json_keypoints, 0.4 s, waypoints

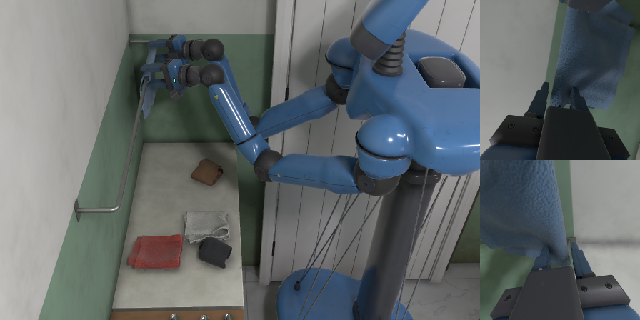R 693 -428 1227, 90 -38 -20, 21 0 98, 43. L 696 -252 1228, 91 -38 -19, -21 0 -98, 44. Base. Camera 475 1187 2014, -4 -79 -62, -100 4 2
{"right": {"points": [584.7, -382.0, 1250.7, 686.6, -427.4, 1196.7, 699.7, -427.6, 1257.9]}, "left": {"points": [587.0, -206.6, 1251.7, 688.9, -252.0, 1197.3, 702.3, -251.8, 1259.4]}, "base": [0.0, 0.0, 0.000]}

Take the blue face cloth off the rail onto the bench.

{"right": {"points": [585.0, -382.2, 1251.0, 687.7, -427.6, 1200.2, 699.4, -427.8, 1255.1]}, "left": {"points": [587.4, -206.7, 1252.2, 690.1, -252.2, 1201.5, 701.9, -252.0, 1256.2]}, "base": [-0.1, 0.0, 0.000]}
